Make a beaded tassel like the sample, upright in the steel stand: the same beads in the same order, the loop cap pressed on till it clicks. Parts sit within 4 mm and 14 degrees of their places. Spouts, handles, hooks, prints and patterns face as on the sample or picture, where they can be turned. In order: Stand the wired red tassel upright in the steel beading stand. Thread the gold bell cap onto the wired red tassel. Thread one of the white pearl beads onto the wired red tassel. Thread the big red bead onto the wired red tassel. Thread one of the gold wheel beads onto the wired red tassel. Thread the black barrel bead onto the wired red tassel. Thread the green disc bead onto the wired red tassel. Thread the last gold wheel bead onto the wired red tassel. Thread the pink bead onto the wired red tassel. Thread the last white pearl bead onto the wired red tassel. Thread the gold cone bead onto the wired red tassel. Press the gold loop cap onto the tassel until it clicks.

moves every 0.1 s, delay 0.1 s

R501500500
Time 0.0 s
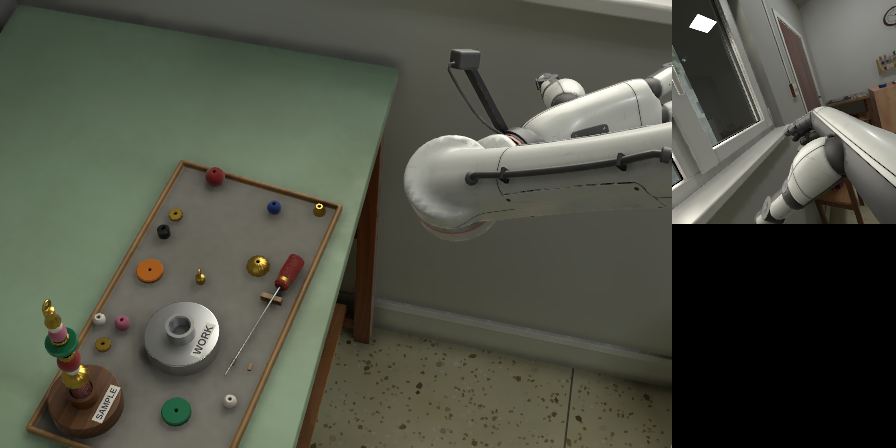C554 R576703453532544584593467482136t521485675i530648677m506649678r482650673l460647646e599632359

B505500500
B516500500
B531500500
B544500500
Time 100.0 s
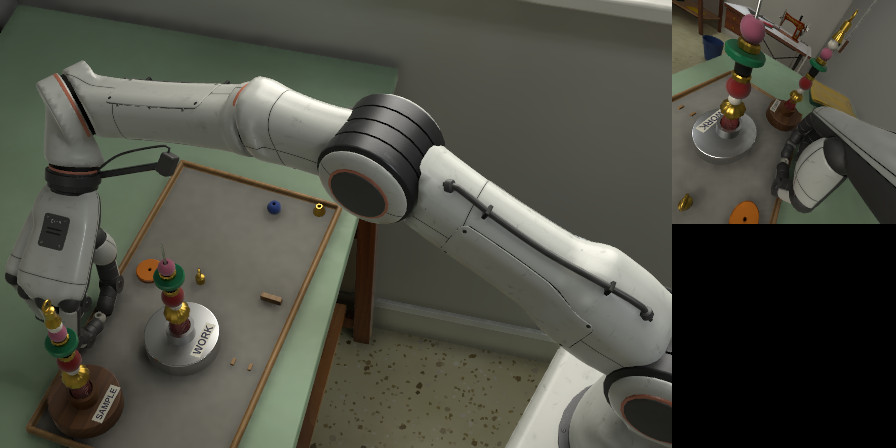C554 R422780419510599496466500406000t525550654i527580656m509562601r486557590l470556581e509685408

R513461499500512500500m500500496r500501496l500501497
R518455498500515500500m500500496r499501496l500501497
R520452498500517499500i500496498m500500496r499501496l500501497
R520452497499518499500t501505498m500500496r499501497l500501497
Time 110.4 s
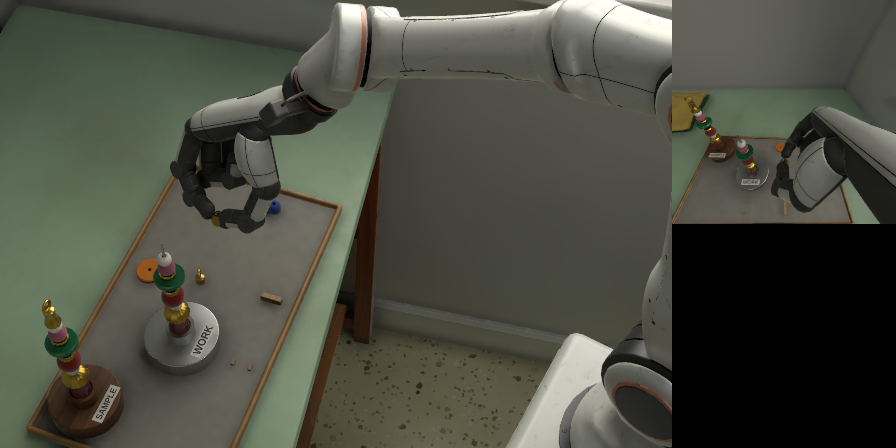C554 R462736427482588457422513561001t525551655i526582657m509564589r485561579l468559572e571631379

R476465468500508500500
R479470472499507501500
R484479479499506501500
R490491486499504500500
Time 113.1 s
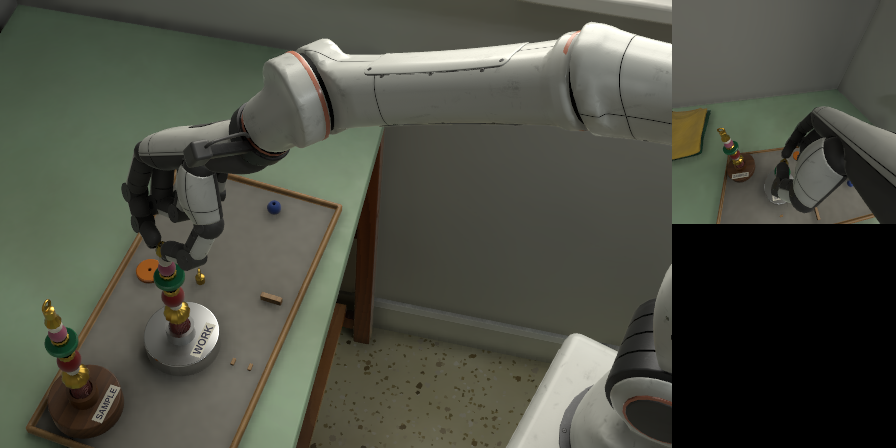C554 R450730411475588460432513572001t525550654i526582657m509564592r486560582l469558574e576630372

R501502500t500499500i500501500
R501500500t500498500i500502500
Rt500497500i500503500
Rt500494500i499506500m500499505r500499503l500499502
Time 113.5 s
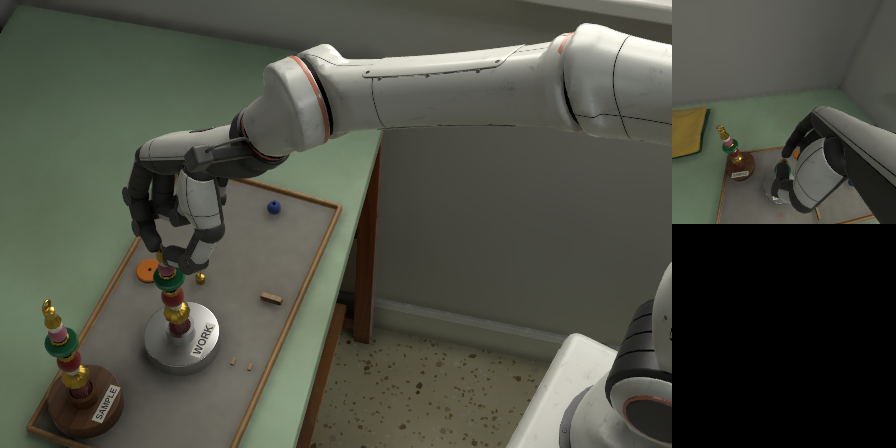C554 R450731411476588460431513571003t524549655i525584657m509564592r486560582l469558574e575630372

Rt500496500m500499508r500500505
Rm500500508r500499505l501497505
R501499501m500500503l501498505
R505498504m499500503r500500503l501500503
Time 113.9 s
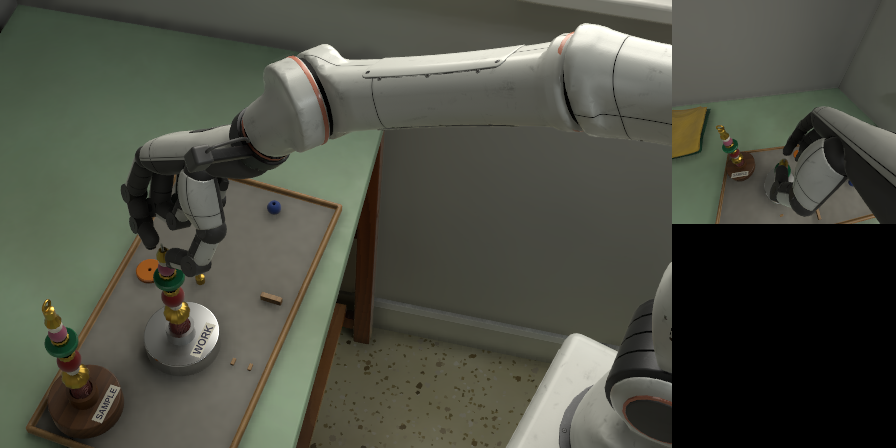C554 R450731411476588460431513572010t524544655i525589657m509563600r486559587l469556579e575630372

R509498508t500501500i500498499m499500503r500500503l501500502
R512503512r500500503l501500502
R513512515t500501500m500500503r500500503l500500502
R511526516501498499500i500499500r500500502l500500503
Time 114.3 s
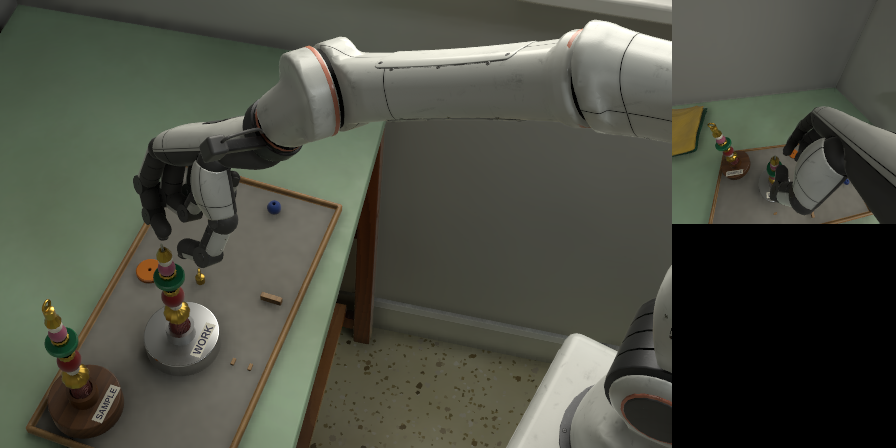C554 R453732415475588460431513571009t524545655i525589657m509562603r486559591l470556582e576630372

R509537516503496499500m500500502r500499502
R507540517506492498500
R506537516508489498500m500500501r500499501
R505531514509488498500r500499501
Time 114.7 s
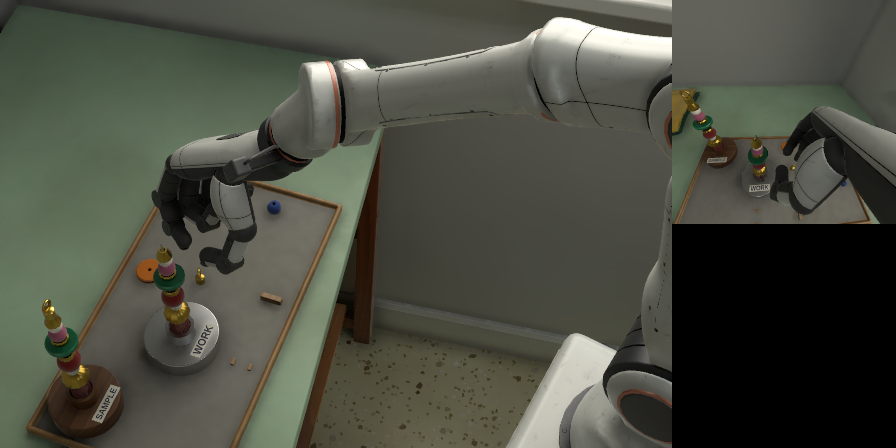C554 R457748422482591463425511565008t524545655i525589657m509562605r486558593l469556585e570631377

R505525511510487499500
R504519509511487499500
R503516509511487499500
R502514508510487500500
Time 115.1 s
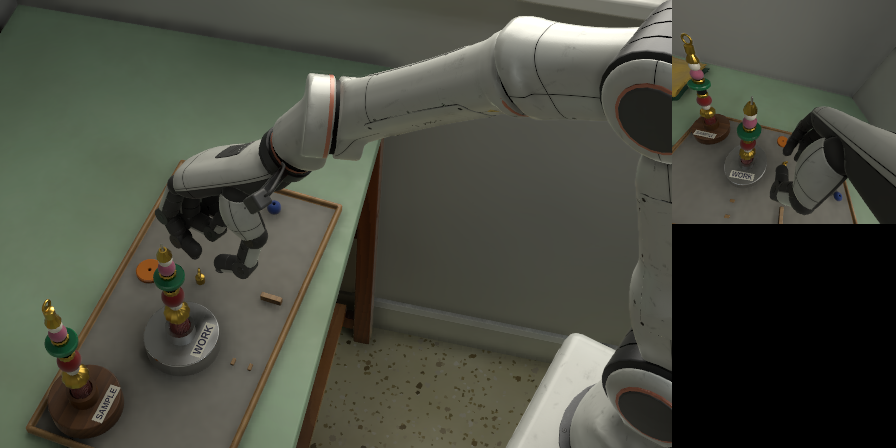C554 R459759428490596474414504550008t524545655i525589657m509562605r486557594l469556585e563633383

R502513507510487501500
R501510506510487501500
R501510506510488501500
R499512507510488502500
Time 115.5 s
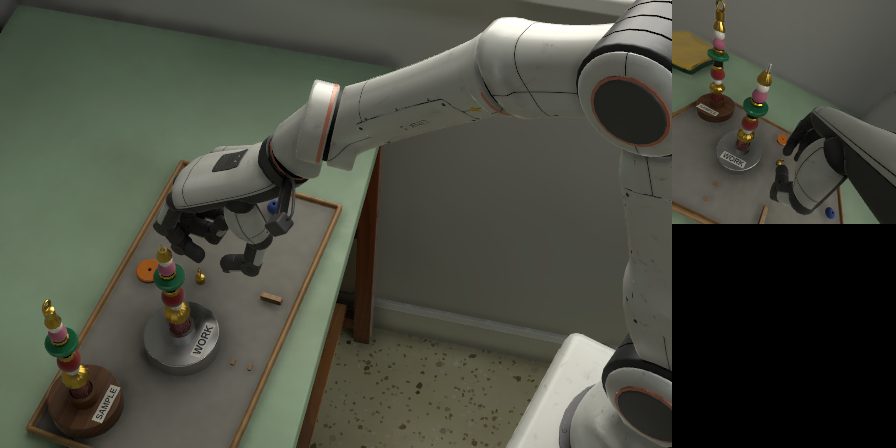C554 R459765432494599488405498532008t524545655i525588657m509562605r486557594l469556585e559635387

R497513506509489503500
R495512505506493502500
R494510503503496501500
R496505501
